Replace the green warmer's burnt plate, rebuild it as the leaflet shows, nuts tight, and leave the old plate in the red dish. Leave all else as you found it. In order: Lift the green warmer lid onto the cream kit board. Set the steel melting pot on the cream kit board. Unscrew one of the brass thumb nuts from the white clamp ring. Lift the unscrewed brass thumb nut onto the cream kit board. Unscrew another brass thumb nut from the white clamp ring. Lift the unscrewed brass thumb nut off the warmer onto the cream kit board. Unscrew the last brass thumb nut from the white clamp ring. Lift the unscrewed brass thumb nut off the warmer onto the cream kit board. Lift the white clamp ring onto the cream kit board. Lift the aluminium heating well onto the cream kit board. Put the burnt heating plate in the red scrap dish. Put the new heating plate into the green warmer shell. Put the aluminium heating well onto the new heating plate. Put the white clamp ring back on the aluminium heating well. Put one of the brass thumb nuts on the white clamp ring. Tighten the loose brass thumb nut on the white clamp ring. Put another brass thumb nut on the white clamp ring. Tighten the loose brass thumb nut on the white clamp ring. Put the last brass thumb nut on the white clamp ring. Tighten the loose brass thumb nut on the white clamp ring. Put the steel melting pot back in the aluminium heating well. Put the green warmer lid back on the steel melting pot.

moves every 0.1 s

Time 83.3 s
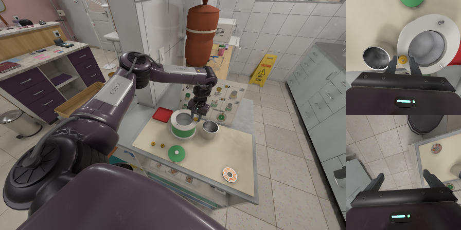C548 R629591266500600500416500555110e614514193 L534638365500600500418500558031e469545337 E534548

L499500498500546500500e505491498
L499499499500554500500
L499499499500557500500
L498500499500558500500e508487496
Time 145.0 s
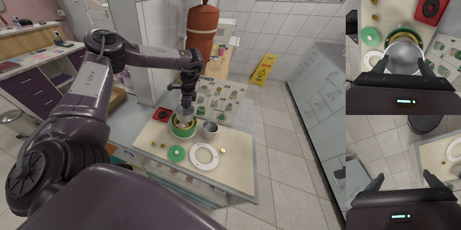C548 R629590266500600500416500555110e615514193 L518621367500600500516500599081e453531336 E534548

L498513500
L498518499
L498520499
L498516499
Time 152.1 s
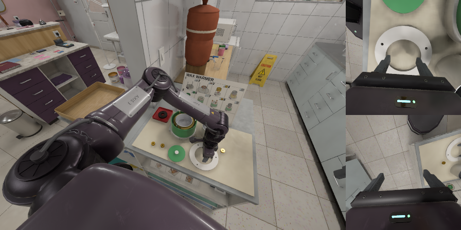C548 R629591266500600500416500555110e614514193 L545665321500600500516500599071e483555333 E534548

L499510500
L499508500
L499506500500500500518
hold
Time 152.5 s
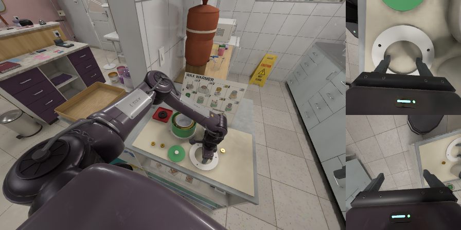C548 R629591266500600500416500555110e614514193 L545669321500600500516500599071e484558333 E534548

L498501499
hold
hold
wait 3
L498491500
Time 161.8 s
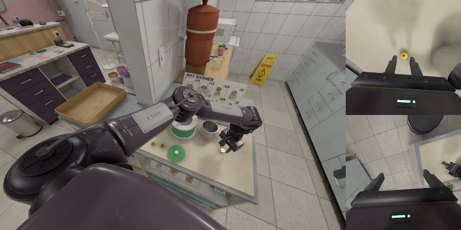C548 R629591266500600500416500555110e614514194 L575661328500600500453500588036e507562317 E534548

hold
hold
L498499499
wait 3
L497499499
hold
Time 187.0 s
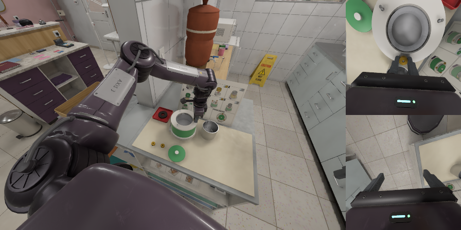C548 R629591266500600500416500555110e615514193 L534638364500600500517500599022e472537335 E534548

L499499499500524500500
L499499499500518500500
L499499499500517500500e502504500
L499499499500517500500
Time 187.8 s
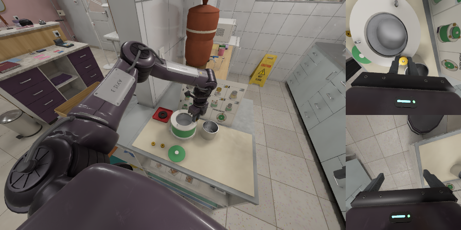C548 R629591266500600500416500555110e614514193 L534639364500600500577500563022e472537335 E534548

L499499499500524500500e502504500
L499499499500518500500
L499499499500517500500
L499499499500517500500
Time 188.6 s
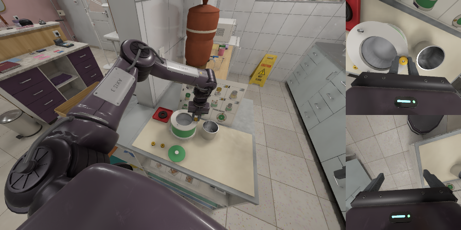C548 R629590266500600500416500555110e614514193 L534639364500600500598500480022e472537335 E534548

L499499499500523500500
L499499499500518500500
L499499499500517500500e502504500
L499499499500517500500
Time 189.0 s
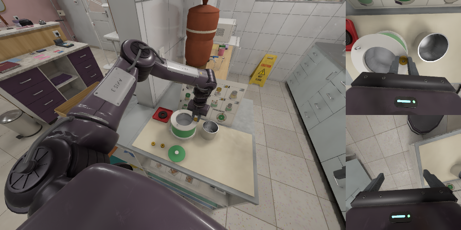C548 R629591266500600500416500555110e614514193 L534639364500600500586500450022e472537335 E534548

L498499499500520500500
L498499499500532500500e502503500
L499499499500543500500
L499499499500536500500e503504500
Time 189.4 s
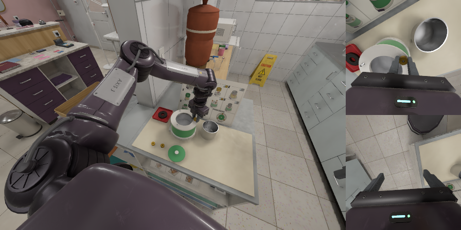C548 R629590266500600500416500555110e614514193 L534638364500600500554500416022e472537335 E534548

L499499499500524500500
L498499499500519500500
L499499499500493500500
hold
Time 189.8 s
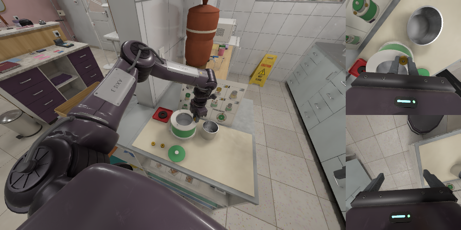C548 R629591266500600500416500555110e614514193 L534639364499600500538500408022e472538335 E534548

hold
hold
hold
L499499499500517500504
L499499499500536500500e504500499
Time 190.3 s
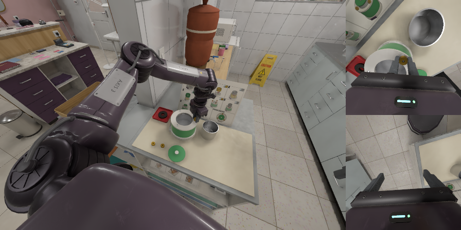C548 R629591266500600500416500555110e614514193 L534639364499600500533500406022e472538335 E534548

L499499499500543500500
L498499499500544500500e503500499
L498499499500545500500e503504500
L498499499500542500512
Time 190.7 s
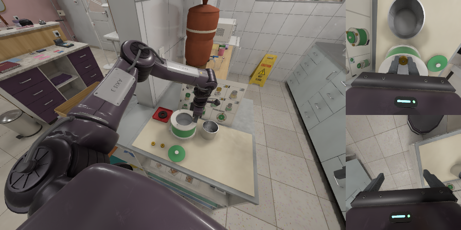C548 R629590266500600500416500555110e614514193 L534638364499600501468500405024e472537335 E534548

L498499499500526500500
hold
hold
L499500500
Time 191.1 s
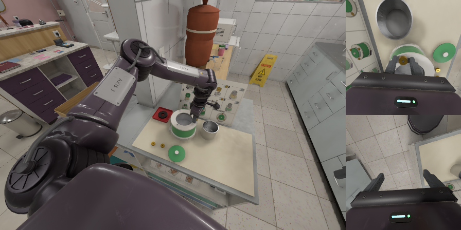C548 R629591266500600500416500555110e614514193 L534638364499600501448500415036e472536335 E534548

hold
hold
L498491499
L497482499500499499500
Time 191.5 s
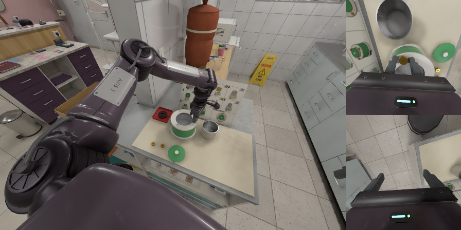C548 R629591266500600500416500555110e614514193 L534637364499600501448500415036e472536335 E534548

L493479496500493499500
L486481492499484500500
L475487486499471500500
L467493482500459500500
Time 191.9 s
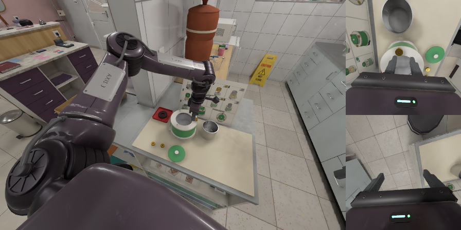C548 R629591266500600500416500555110e614514193 L528629361500600500471500404036e462533336 E534548

L462499480500454500500
L462503479500453500500
L463506479500453500500
L463508479499452500500
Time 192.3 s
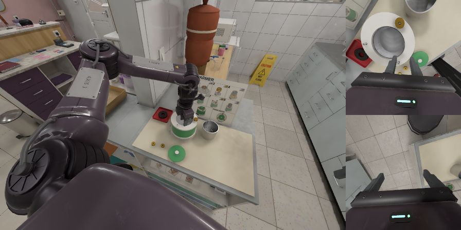C548 R629590266500600500416500555110e615514193 L513630352500600501541501409036e444537336 E534548

L463512478499452500500
L463516478500453500500e467513493
L463521479500453500500e468512491
L464526480500454500500
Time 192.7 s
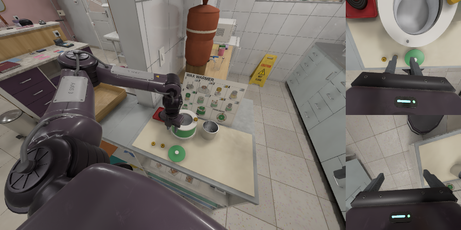C548 R629590266500600500416500555110e615514193 L497637343500600500592500460036e428543333 E534548

L468533481499458500500
L473539483499464500500
L481537489500476500500
L489532494500486500500
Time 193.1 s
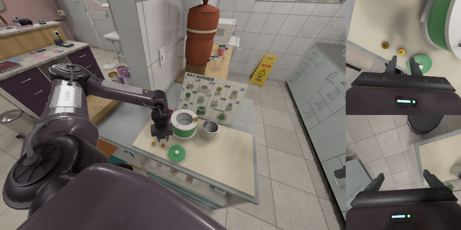C548 R630590266500600500416500555110e615514194 L485653336500600500599500512036e419551329 E534548

L495523497500494500500
L498514498500498500500
L499506498
hold
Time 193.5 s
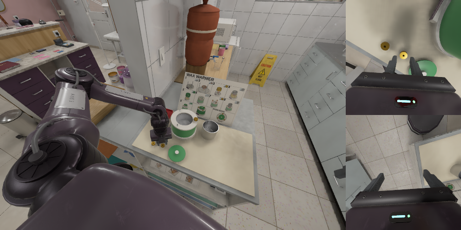C548 R630590266500600500416500555110e615514193 L484661335500600500598500518036e420554330 E534548

hold
hold
hold
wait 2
L501499500
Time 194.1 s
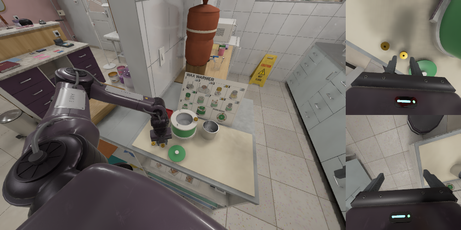C548 R630590266500600500416500555110e615514194 L484661335500600500598500518036e420554330 E534548

hold
hold
L499500499
hold
L499501499
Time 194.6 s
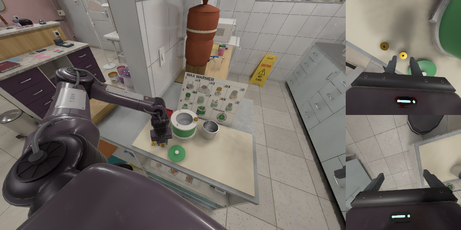C548 R630590266500600500416500555110e615514194 L484661335500600500598500518036e420554330 E534548

L498506500501501500500e504500502
L497511501e505500503
L498512500
L500511500
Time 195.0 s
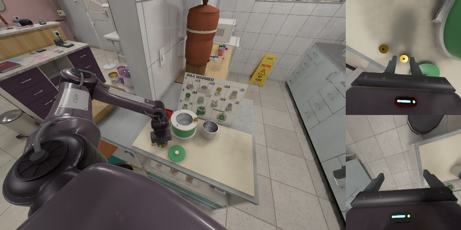C548 R630591266500600500416500555110e615514194 L484666336500600500598500517036e422555330 E534548

L500509499
L499507499
hold
L499501499
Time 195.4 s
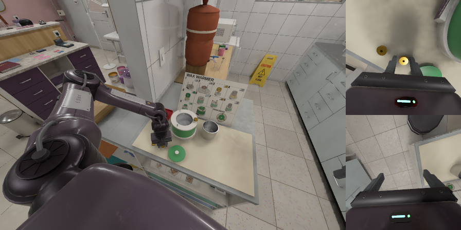C548 R630591266500600500416500555110e615514193 L484669336500600500598500517036e423556331 E534548

L499500499500500500477
hold
hold
hold
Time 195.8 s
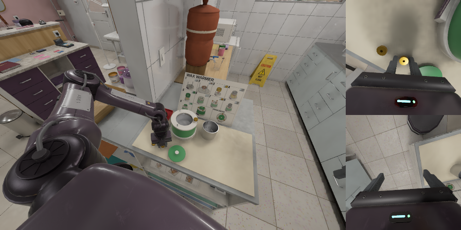C548 R630591266500600500416500555110e615514194 L484669336500600500599500517032e423556331 E534548

hold
hold
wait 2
L500491499
L500481499
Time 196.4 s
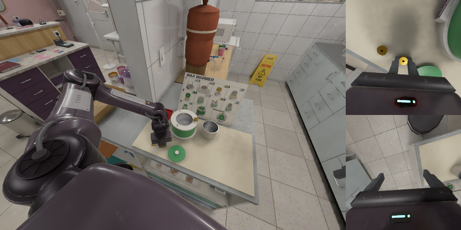C548 R630591266500600500416500555110e615514193 L484667335500600500599500517022e422556331 E534548

L499474499
L499470499
L500466500500498500500
L502463501500495500500
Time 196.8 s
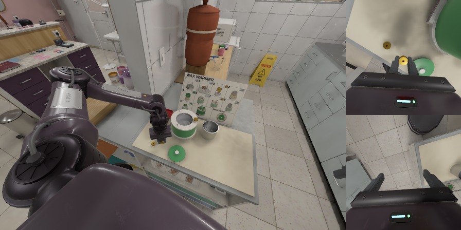C548 R630591266500600500416500555110e615514194 L484654336500600501598499518022e418552328 E534548

L505461503499483500500
L509460506499470500500e506487502
L512466508500462500500e511487505
L513473510500458500500e513487506
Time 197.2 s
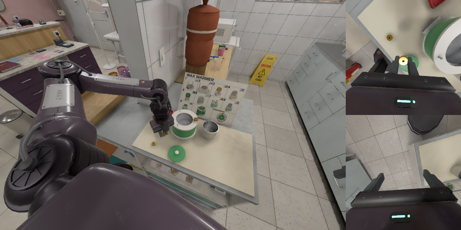C548 R630591266500600500416500555110e615514194 L488638339501600501583499556022e418546328 E534548

L514480510499455500500e517482507
L513484510500454500500e519482507
L513487511500455500500e519489507
L513489510500455500500e518489506
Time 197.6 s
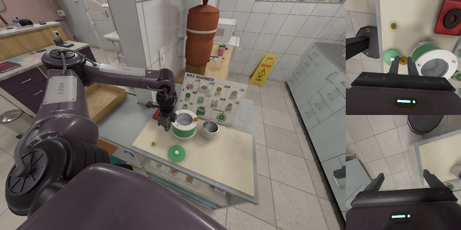C548 R629591266500600500416500555110e615514194 L494631344500600500528500596022e424540331 E534548

L513492510500454500500e519492506
L514494511500454500500e518495506
L514496510500454499500e520492505
L514498510500454499500e519495505
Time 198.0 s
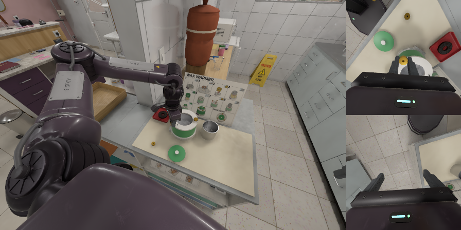C548 R629591266500600500416500555110e615514193 L500628349500600500459500591022e431536333 E534548

L513500510500454499500e518500505
L512504510500456500500
L509507507500467500500
L505508503500481500500
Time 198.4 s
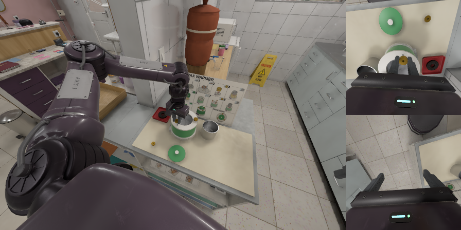C548 R629590266500600500416500555110e615514193 L506629353500600500413500550022e437537335 E534548

L501504501501492499500
L499500500501497499500
hold
hold
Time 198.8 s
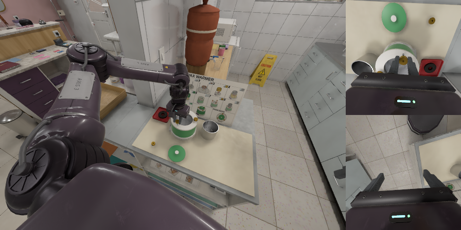C548 R629590266500600500416500555110e615514193 L506631354501600501410500543022e438538335 E534548

hold
hold
L499501499
L499503499
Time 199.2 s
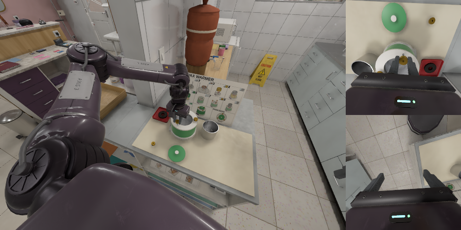C548 R629590266500600500416500555110e615514193 L506631353501600501410500543022e438538335 E534548

L499505499
L500505499499500501500
L500505499
L499505499500501500500
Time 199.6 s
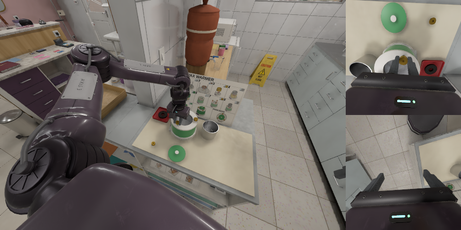C548 R629590266500600500416500555110e615514193 L506633354500600499410500543022e439539336 E534548

L499505500
L499504499
L499504499
L499505499
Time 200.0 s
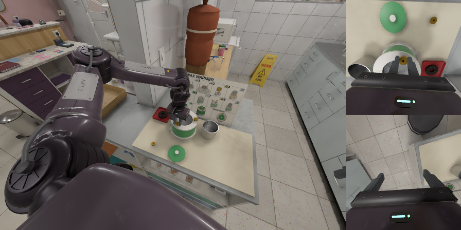C548 R629590266500600500416500555110e615514193 L506636354500600500410500543022e439540336 E534548

L499506499
L499504500
L499502499
L500501499
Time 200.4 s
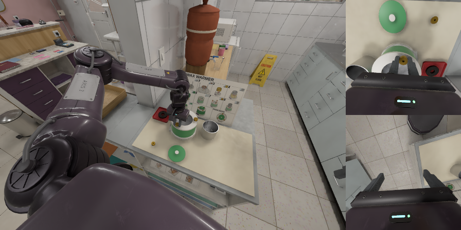C548 R629590266500600500416500555110e615514193 L506638354500600500410500543022e439541336 E534548

hold
hold
L499500500
hold
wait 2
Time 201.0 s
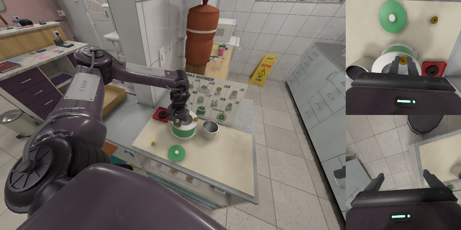C548 R629590266500600500416500555110e615514194 L506638354500600500410500543022e440541336 E534548

hold
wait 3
L499500499500515500504
L500501499500532500500
L500501499500545500500
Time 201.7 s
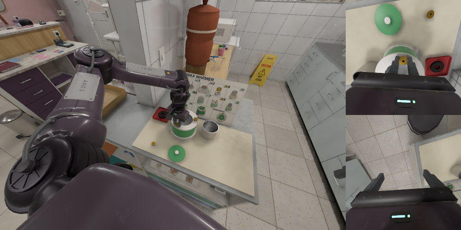C548 R629590266500600500416500555110e615514194 L506638354500600500423500563022e440541336 E534548

L500501499500554499500e507492500
L500501499500558500500
L500501499500559500500
L500501499500559499500e506492499
